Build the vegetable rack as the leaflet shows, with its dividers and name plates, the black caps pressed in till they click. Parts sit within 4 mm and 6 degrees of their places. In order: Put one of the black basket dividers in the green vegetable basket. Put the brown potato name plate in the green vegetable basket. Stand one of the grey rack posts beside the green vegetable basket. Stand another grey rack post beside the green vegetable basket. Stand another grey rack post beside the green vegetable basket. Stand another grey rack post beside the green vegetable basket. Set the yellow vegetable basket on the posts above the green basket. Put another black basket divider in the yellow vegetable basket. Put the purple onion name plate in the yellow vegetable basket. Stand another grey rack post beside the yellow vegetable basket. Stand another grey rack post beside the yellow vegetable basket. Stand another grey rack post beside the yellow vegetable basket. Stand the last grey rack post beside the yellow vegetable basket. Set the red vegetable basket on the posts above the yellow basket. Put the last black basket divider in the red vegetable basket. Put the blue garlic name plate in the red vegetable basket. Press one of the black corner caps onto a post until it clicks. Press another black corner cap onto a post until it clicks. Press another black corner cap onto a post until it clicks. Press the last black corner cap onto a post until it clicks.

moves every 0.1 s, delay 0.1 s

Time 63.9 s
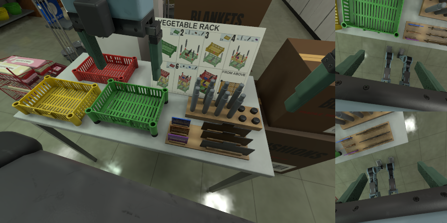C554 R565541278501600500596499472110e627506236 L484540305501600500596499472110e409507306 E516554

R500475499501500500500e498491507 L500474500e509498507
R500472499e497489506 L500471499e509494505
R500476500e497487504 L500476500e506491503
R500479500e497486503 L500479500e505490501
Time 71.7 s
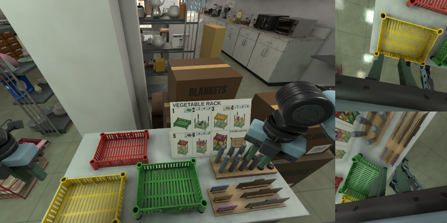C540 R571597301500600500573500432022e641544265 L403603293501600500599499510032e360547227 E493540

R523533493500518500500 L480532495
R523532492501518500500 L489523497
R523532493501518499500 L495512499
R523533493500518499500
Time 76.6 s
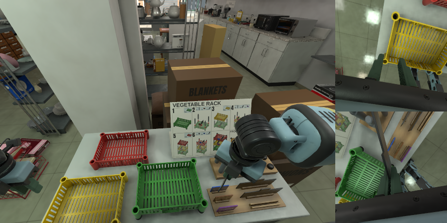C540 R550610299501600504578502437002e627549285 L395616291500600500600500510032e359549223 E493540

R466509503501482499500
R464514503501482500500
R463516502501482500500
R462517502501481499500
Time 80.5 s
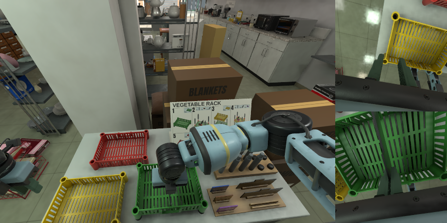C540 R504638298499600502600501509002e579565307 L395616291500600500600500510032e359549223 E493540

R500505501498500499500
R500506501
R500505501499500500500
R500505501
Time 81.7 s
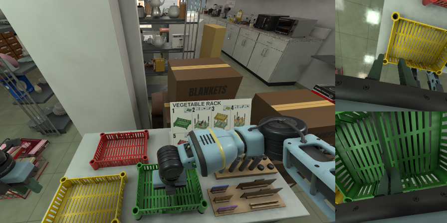C540 R504644298500600498600500509002e579569306 L395616291500600500600500510032e359549223 E493540

R500505501
R500505500
R500505500
R500505500
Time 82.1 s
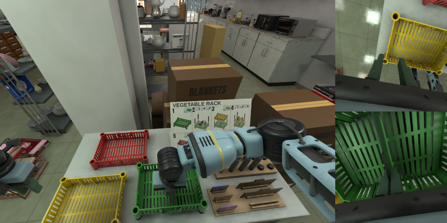C540 R504647298500600499600500509002e578570306 L395616291500600500600500510032e359549223 E493540

R500505500
R500505500
R500505500
R500505500
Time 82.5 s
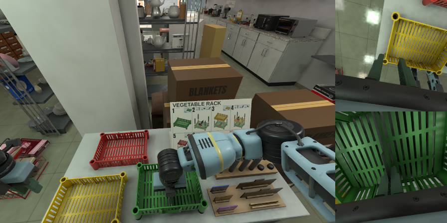C540 R504649298500600499600500509002e578572306 L395616291500600500600500510032e359549223 E493540

hold
hold
R500500500500500500500
hold
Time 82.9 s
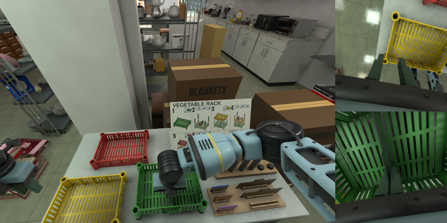C540 R504649298499600500600501509002e578572306 L395616291500600500600500510032e359549223 E493540

hold
hold
R500500501500500500520
hold
R500500500
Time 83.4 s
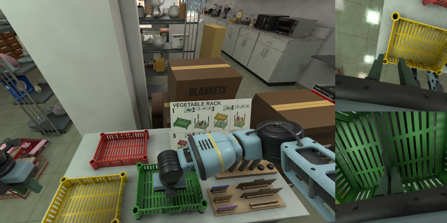C540 R504649298500600500600500509017e578572306 L395616291500600500600500510032e359549223 E493540

hold
hold
R500494499499500500500
R500484499
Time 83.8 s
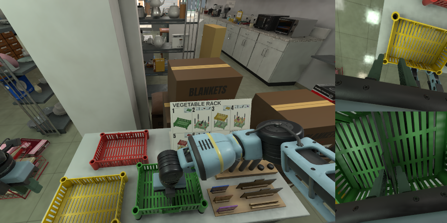C540 R504649298500600500600500509022e578572306 L395616291500600500600500510032e359549223 E493540

R501472500499499500500
R503464499499498500500
R508467499500494500500
R514479499500488500500e513482502
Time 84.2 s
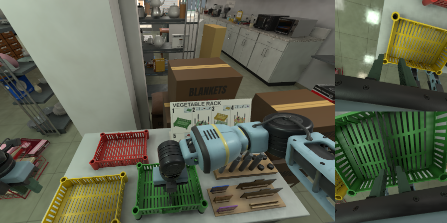C540 R505636298499600499599501512022e580567307 L395616291500600500600500510032e359549223 E493540

R519489499500483499500
R522495499500482499500
R522498499500481500500
R522501499500481500500
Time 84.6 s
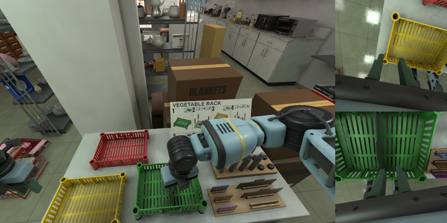C540 R513632297500600499594500535022e587560307 L395615291500600500600500510032e359549223 E493540

R522502498500481500500
R522503499500482499500
R522503499500482499500
R522503499500481500500e519492493
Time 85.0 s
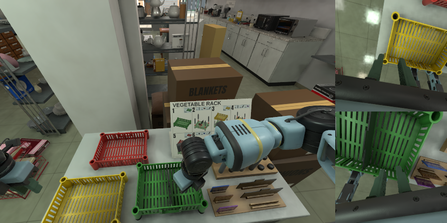C540 R523632297501600499580500560022e596559304 L395615291500600500600500510032e359549223 E493540

R522503499500481500500
R522503499500481500500
R522504498500482500500
R523504499500482499500
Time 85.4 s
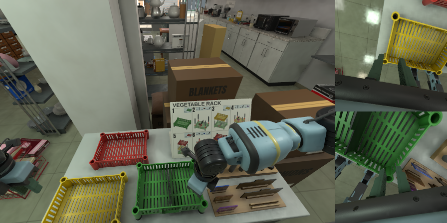C540 R533634296500600499557500582022e607556300 L395615291500600500600500510032e359549223 E493540

R523503499500481499500
R522503499500481500500
R521504499500481500500
R522505499500481499500e517493489
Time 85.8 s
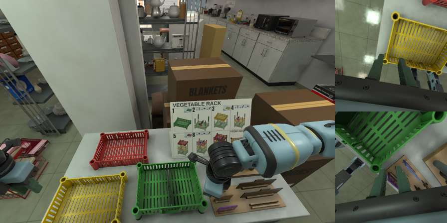C540 R542635296501600500535500594022e613554296 L395615291500600500600500510032e359549223 E493540

R522504498500482499500
R522504498500482500500
R523507498500482500500
R522509499500482500500
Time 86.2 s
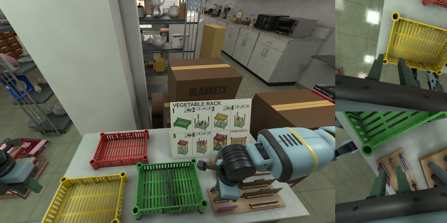C540 R553638295501600500505500600022e623552289 L395616291500600500600500510032e359549223 E493540

R517513499500485499500
R512516500500489499500
R507514500500494500500
hold
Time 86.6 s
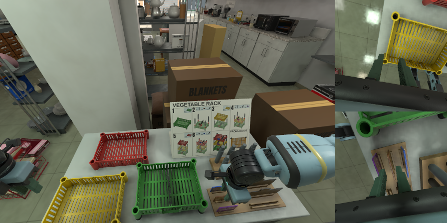C540 R558643295501600500488500599022e626553286 L395616291500600500600500510032e359549223 E493540

hold
R499501500
R500507500
R501513500499500501500
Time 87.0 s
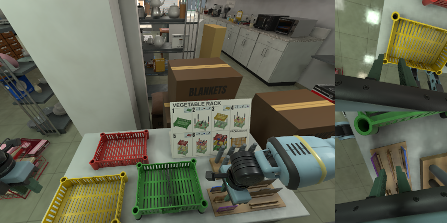C540 R558644295501600501488499599022e626554285 L395616291500600500600500510032e359549223 E493540

R501515500
R500513500e496503504
R500508500
hold
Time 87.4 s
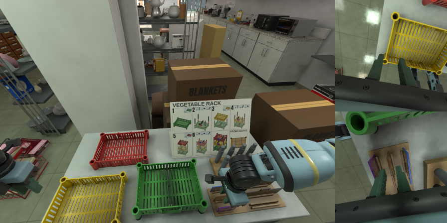C540 R558650295500600500488500599022e625556286 L395615291500600500600500510032e359549223 E493540

hold
hold
R500500500500500500478
hold
hold
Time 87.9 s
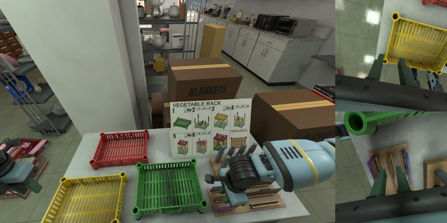C540 R558650295500600500488500599018e625556286 L395615291500600500600500510032e359549223 E493540

hold
R500498500
R500490500
R499478500
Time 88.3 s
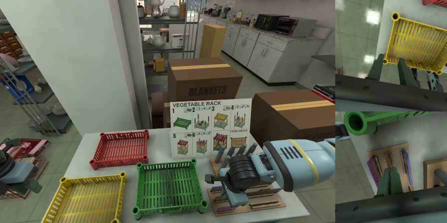C540 R558650295500600500488500599003e625556286 L395615291500600500600500510032e359549223 E493540

R495465499
R491457497500500501500
R483457496
R476464495499501502500e490484511
